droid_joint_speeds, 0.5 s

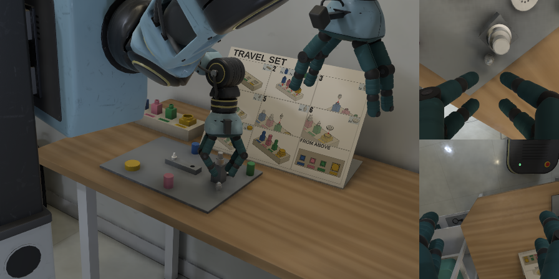R joints 50 130 -28 130 127 -94 -74, 259 -398 1137, 0 0 -100, 0 100 0, 112, tips 19 -66 131, 19 66 131, -19 66 131, -19 -66 131. L joints 77 11 -101 91 -95 69 47, 376 -65 835, -12 -16 -98, 84 -55 -1, 23, tips 19 20 131, 19 -19 131, -19 -20 131, -19 20 131. Torso joints 708. Base. Camera -348 -750 1350, 64 65 -41, 73 -68 6

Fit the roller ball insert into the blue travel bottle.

[0.00, 0.00, 0.00, 0.00, 0.00, 0.00, 0.00, 0.00, 0.000, 0.000, 0.000, 0.000, 0.000, 0.000, 0.000, 0.000, 0.000, 0.000, 0.000, 0.000, -0.04, -0.02, -0.02, -0.05, -0.02, -0.03, -0.02, 0.79, 0.000, 0.000, 0.000, 0.000, 0.000, 0.000, 0.000, 0.000, 0.000, 0.000, 0.000, 0.000, 0.000, 0.000, 0.000, 0.000]
